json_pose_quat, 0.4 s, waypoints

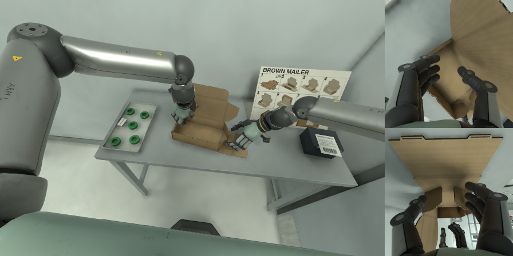R 548 -134 46, 10 59 -80, -99 14 -1, 77, tips 0 -55 145, 23 40 147, 0 40 147, -23 42 147. L 600 92 118, 41 4 -91, 63 -74 25, 35, tips 0 27 145, 23 -26 146, 0 -26 147, -23 -26 147. Base. Camera 131 7 619, 62 7 -78, 12 -99 0
{"right": {"position": [0.548, -0.134, 0.046], "rotation": [0.241, -0.623, 0.716, 0.200], "gripper": 0.077, "thumb": [0.000, -0.055, 0.145], "index": [0.023, 0.040, 0.147], "middle": [0.000, 0.040, 0.147], "ring": [-0.023, 0.042, 0.147]}, "left": {"position": [0.600, 0.092, 0.118], "rotation": [0.056, 0.910, 0.357, 0.204], "gripper": 0.035, "thumb": [0.000, 0.027, 0.145], "index": [0.023, -0.026, 0.146], "middle": [0.000, -0.026, 0.147], "ring": [-0.023, -0.026, 0.147]}, "base": [0.000, 0.000, 0.000]}

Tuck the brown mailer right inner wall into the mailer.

{"right": {"position": [0.547, -0.136, 0.045], "rotation": [0.188, -0.640, 0.729, 0.154], "gripper": 0.057, "thumb": [0.000, -0.039, 0.145], "index": [0.023, 0.035, 0.147], "middle": [0.000, 0.035, 0.147], "ring": [-0.023, 0.035, 0.147]}, "left": {"position": [0.595, 0.086, 0.108], "rotation": [0.033, 0.848, 0.524, 0.077], "thumb": [0.000, 0.027, 0.144]}, "base": [0.000, 0.000, -0.001]}
